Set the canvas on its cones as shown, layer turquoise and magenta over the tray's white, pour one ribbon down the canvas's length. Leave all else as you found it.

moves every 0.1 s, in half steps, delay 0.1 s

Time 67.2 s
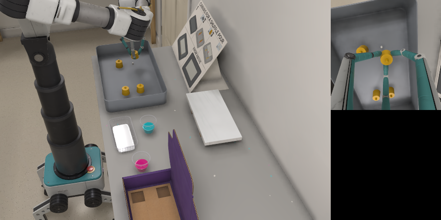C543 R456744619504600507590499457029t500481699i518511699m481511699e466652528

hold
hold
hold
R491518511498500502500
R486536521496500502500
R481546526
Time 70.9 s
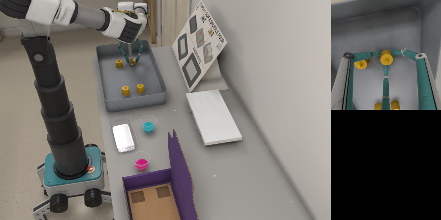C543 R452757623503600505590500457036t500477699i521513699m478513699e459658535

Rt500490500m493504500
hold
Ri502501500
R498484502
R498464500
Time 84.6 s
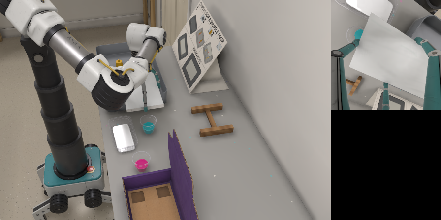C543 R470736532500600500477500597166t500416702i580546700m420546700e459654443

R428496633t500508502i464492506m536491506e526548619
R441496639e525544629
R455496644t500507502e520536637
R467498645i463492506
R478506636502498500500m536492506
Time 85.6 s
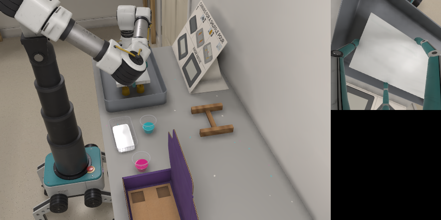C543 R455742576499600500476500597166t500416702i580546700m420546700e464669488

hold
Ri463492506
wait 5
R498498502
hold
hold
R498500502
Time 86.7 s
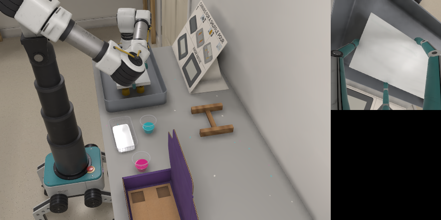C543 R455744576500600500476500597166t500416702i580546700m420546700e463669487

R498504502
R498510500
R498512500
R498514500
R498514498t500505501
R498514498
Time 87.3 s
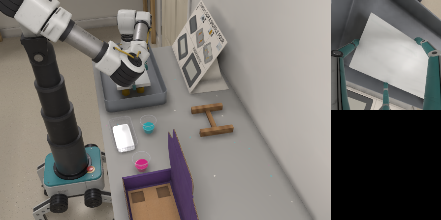C543 R455746576500600500476500597166t500416702i580546700m420546700e463670487

R498512500i462492506
R498512502
R498512502
R498514502
R498514502
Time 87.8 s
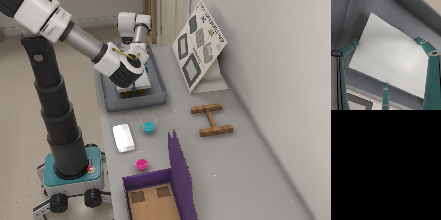C543 R455749576500600500476500597167t500415702i580546700m420546700e462671487

R498514502
R498514502
R498514500
hold
R498496502
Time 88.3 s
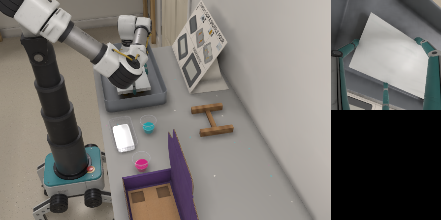C543 R455752576500600501476499597167t500415702i580546700m420546700e461672487

R498496502
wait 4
Rt500504501i474491506m526491506
R498498500t500501501i491498503m509498503
Rt500499500i500501500m500501500
Rt500499500i501501500m499501500
Rt500498500i501501500m499501500
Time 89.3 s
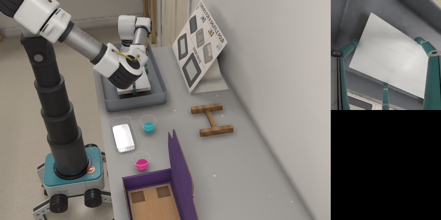C543 R455752576500600501476499597172t500413702i583547700m417547700e461672487

Rt500498500i501501500m499501500
Rt500492499i504503498m496503498
Rt500485494i509506494m491506494
Rt500485493i509506494m491506494
Rt500490494i505503496m495503496
Ri502501499
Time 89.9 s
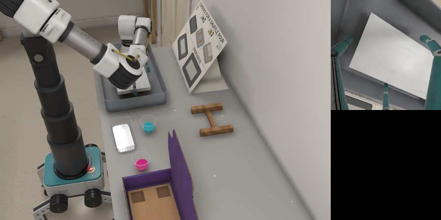C543 R456752576500600501476499597175t500396695i592553694m408553694e461672487

Rt500498499
R498496502
R498480502
R498460502
R498434502
R498418502
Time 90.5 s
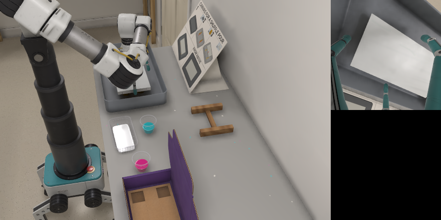C543 R455748576500600501476499597175t500394694i592554694m408553693e462672487

R498414502
R498424502498500500500
R498448502
hold
hold
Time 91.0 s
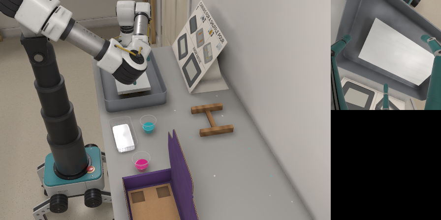C543 R456735576500600500476499597175t500394694i592554694m408553693e465667487

hold
hold
hold
B497501500
B489505500
B477510500
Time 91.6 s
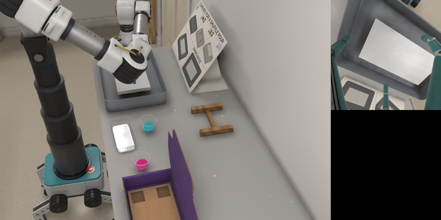C543 R455734576500600500476500597175t500394694i592554694m408553693e465667488

B464516500
B454520499
B446523499
B441525499
B439526500
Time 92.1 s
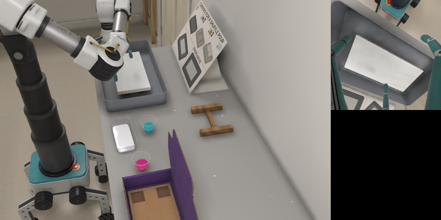C543 R428734582500600500476500597175t500394694i592554694m408553693e438667494

B441525500
B445523500
B451520499
B460516499
R500498498 B471512500
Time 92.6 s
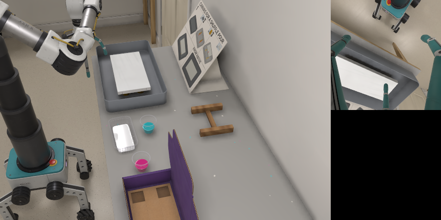C543 R399734588500600500476500597175t500394694i592554694m408553693e410667499

B484507500
hold
hold
hold
hold
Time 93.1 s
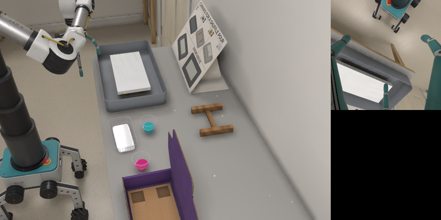C543 R396734588500600500476500597175t500394694i592554694m408553693e405667499

hold
hold
hold
R498484502
R498466502
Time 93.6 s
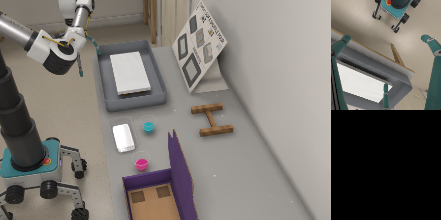C543 R396734588500600500476500597175t500394694i592554694m408553693e405667500

R498448502
R498438502
R498440502
R498448502
R498464502
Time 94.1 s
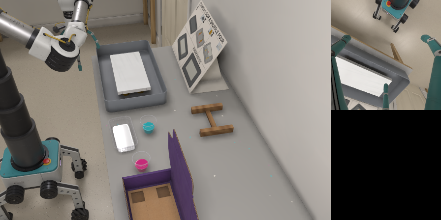C543 R396724588500600500476500597175t500394694i592554694m408553693e408663501

hold
hold
hold
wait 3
R498500500500498500500
R500500498500494500500
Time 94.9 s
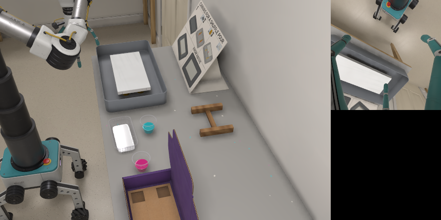C543 R396722588500600500476500597175t500394694i592554694m408553693e408663501

R505502494500488498500
R509502491498482498500
R515502490498476498500
R520502486498470496500
R524504484498466496500
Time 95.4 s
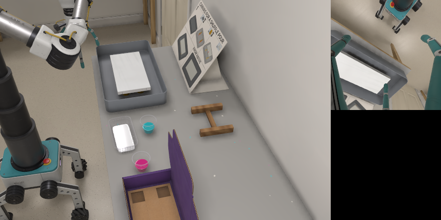C543 R398722586501600500465500594175t500394694i592554694m408553693e409661499

R526506479496460496500e507486475
R529506475496454496500e507486473
R533506473496448496500e507484469
R537506470494442495500e510480467
R542506466494438495500e510476465
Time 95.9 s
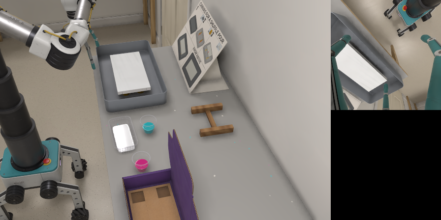C543 R404724581504600499438503579175t500394694i592554694m408553693e411658494

R546506463492434495500e510474461
R546504461492430495500
R549504457492426495500
R553502455490422495500
R555502452488420495500e509466455
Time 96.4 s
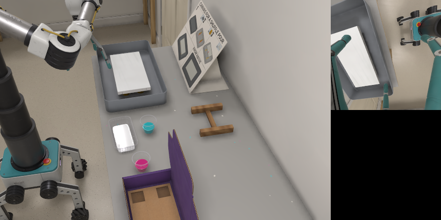C543 R414725573508600497410509542175t500394694i592554694m408553693e413652487

R556502450488418495500e505468452
R556500446486414495500e503468450
R558498444486412495500e503464448
R558496442484410496500e502464446
R559496440484410496500
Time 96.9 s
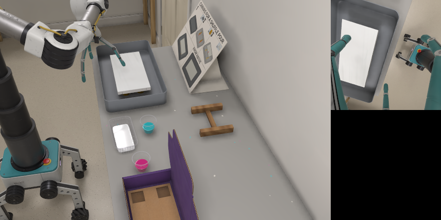C543 R426725563514599495402513487175t500394694i592554694m408553693e414645478

R559494438482410498500
R557492438482410498500
R555490435480410498500
R553490435480410498500
R553488437480412500500e490466447
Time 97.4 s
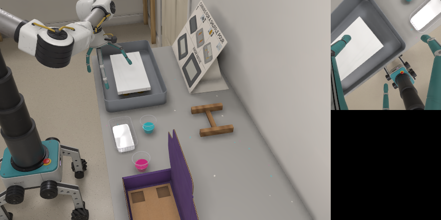C543 R437724550519598492426509433175t500394694i592554694m408553693e414637469

R551488437480414500500
R549486437480416500500
R547486437478416500500
R545484438478420500500
R543484440478422500500
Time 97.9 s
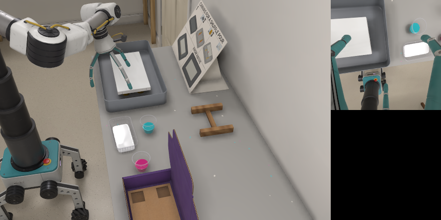C543 R447722538523597491474498404175t500394694i592554694m408553693e412631460

R538484442480426500500
R536484445480430500500
R532486447480434502500
R529484451482438502500
R527486453482442502500
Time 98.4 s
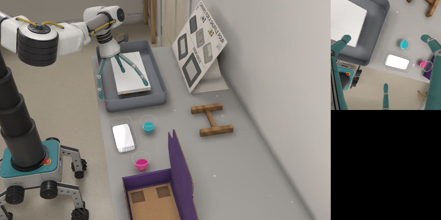C543 R455720527527596490519485403175t500394694i592554694m408553693e409625453

R525486458484448500500
R520486462484452500500
R518488466486458501500
R515488469488462501500
R513490473490468501500
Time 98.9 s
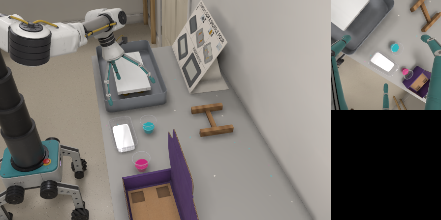C543 R459718519529595490548476416175t500394694i592554694m408553693e407621448

R510490479490472501500
R508492483492478499500
R505494488494484499500
R501496492
hold
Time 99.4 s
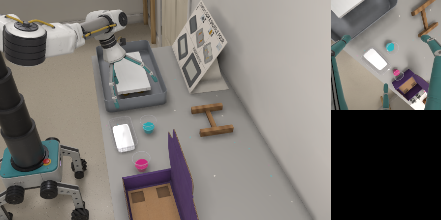C543 R461717515531595489560472425175t500394694i592554694m408553693e406620446

R498496500
hold
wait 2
R509510495t500505503i494496504m504498503
R522526486t500511506i489493506m509495506
R537546476t500512505i488493505m509494506
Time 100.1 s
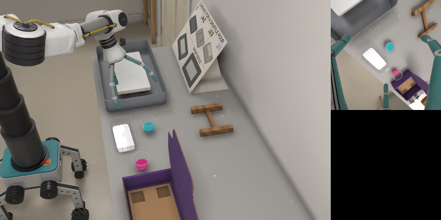C543 R462717515531595489561472426175t500395694i591553695m409553694e405620445

R550560467t500511503i490494502m510494503
R556566464500498500500t500510501i491495501m509495501
R556568464t500512500i490494500m510494500
R548558467t500511500i490494500m510494500
R537546474t500511500i491495500m510494500
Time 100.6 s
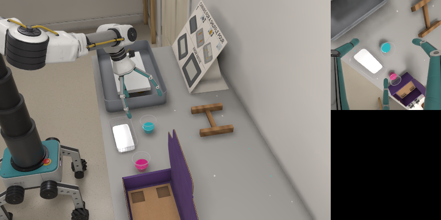C543 R472729508530595489561472426153t500417700i571541700m427542700e406625447

R524526484t500511500i490495500m510494500
R511512493t500511500i490495500m510494500
Rt500511500i490495500m510494500
Rt500511500i490494500m510494500
Rt500511500i490494500m510494500
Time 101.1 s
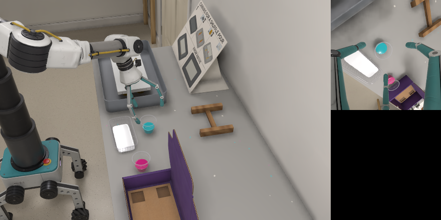C543 R476734506530595490561472426121t500433700i557533700m442533700e406627448

R498498502t500511500i490494500m510494500
Rt500511500i490494500m510494500
Rt500503500i496497500m504498500
Rt500511499i487492499m514493499
Rt500503500i499499500m503499500
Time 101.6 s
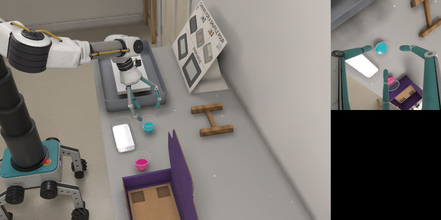C543 R476734505531595490561472426087t500449700i542524700m456525700e406627448

R498510502t500509499i490494499m510494499
R500532500t500497500i505503500m496502500
R502558500
R504574498498500498500
R506578497
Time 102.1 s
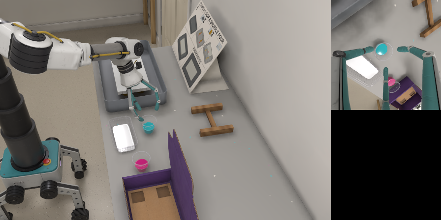C543 R477738506531595490561472426078t500454699i539522699m461522699e406629449

R508568497
R506552497
R504530498
R500514500
hold
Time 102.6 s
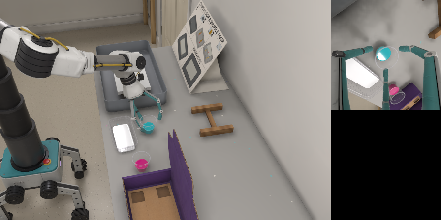C543 R478751505531594489561471426082t500453699i541524699m460523699e407635454

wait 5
R498496500
hold
hold
Rt500505500i496498500m504498500
hold
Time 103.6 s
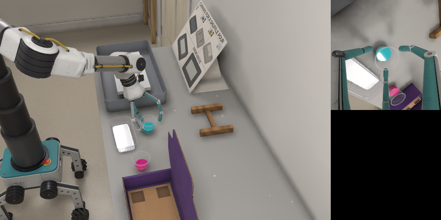C543 R478751504531594489561471426082t500453699i541524699m460523699e407635454

Rt500505500i496498500m504498500
Rt500505500i496498500m504498500
Rt500505500i496498500m504497500
Rt500505500i496497500m504497500
Rt500505500i496497500m504498500
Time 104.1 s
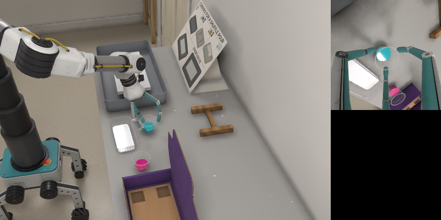C543 R478751504531594489561471426064t500462699i534520699m467519699e407635454

Rt500505500i496497500m504498500
Rt500505500i496498500m504498500
Rt500505500i496498500m504498500
Rt500499500i500501500m500500501
Rt500504499i494496499m506496499
Rt500509498i488492497m512493497
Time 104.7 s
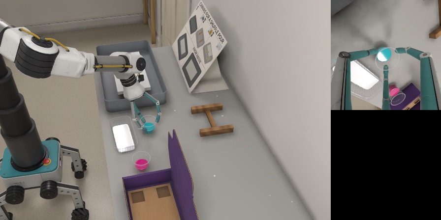C543 R478751504531594489561471426057t500466700i531518700m470518700e407635454

Rt500513497i483490496m516490496
Rt500513497
Rm515492496
hold
Rt500511498
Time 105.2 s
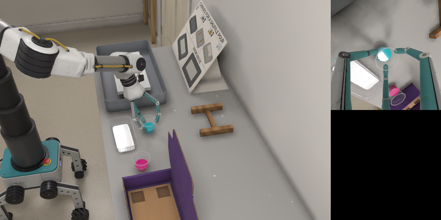C543 R478751504531594489561471426052t500469699i529517699m472516699e407635454

hold
hold
R496472502500502500500
R494444501502504502500
R486414503508514503500
R477398504512524505500
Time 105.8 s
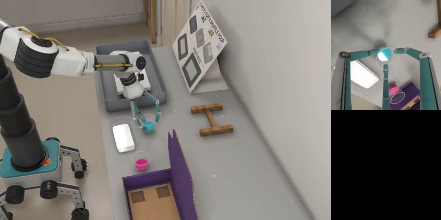C543 R478747504531594489560472425051t500469699i529517699m472516699e406633451

R465398504517534508500
R457404506521540510500
R451422505523544510500
R447440506523546510500
R445462506523546512500
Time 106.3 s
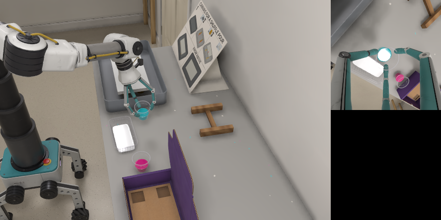C543 R471730505524597494542484411051t500469699i529517699m472516699e402626443

R443484506523546512500
R443504504525546513500
R445520504525546511500
R447534502523546510500
R451540505523542510500
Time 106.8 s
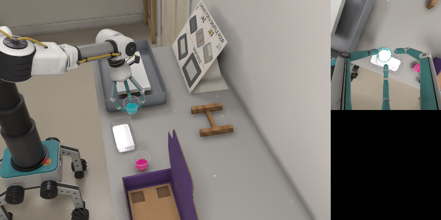C543 R461729506517599504513501401051t500469699i529517699m472516699e396628437

R459540504519536508500
R470534503515528508500
R480522502510518505500
R488512503
hold
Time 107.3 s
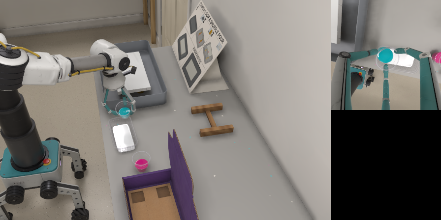C543 R454736507513599511493512401051t500469699i529517699m472516699e393631435

hold
hold
hold
hold
hold
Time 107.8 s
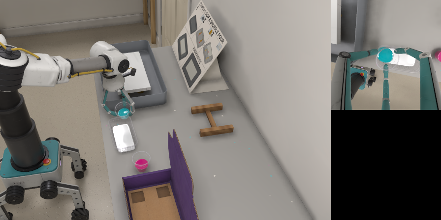C543 R454736508513598512492513401051t500469699i529517699m472516699e393631435

hold
hold
R496498496510500499500
R495500487520500498500
R494502477535502496500
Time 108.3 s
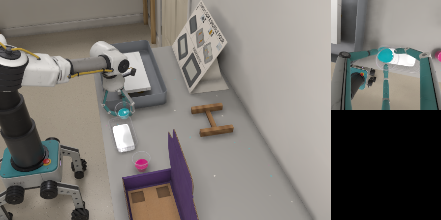C543 R454736508513598514492515401051t500469699i529517699m472516699e391631433

R493502471545500495500
R495502467551502495500
R496502465553500494500
R500502464553502494500
R500502464553502494500
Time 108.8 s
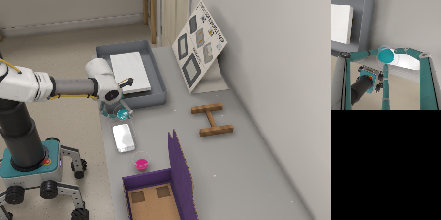C543 R453737504514590541492543410051t500469699i529517699m472516699e378633424

R500500466551502493500i484492496m513491497
R499498472547502493500
R501496476543502494500
R500494484541500494500
R499494488539500496500i486491496m515492496
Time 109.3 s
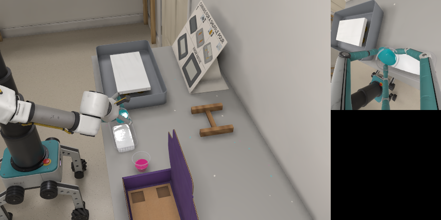C543 R453736500517574565493567426051t500469699i528518699m471516699e370637420

R497496490539500496500
R497496490537502496500e487538509
R497496490537502496500e491542513
R497496490537502496500
R497496490537500496500
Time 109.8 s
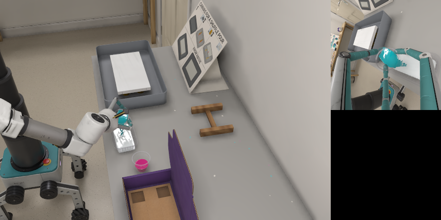C543 R453735499519553582495584447051t500469699i528517699m472516699e366646422

R497496490537500496500
R497496490537500496500i487490496m515493496
R497498490537500496500
R495500489537500496500
R495500489537500496500
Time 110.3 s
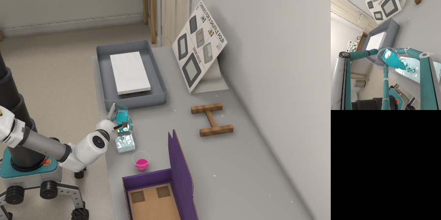C543 R453733497520534592497594466051t500469699i529517699m472516699e365654426

R497500490536500498500
R497500492536500498500
R497500494532500497500i485492497m513492497
R496500498524500499500
R496498500
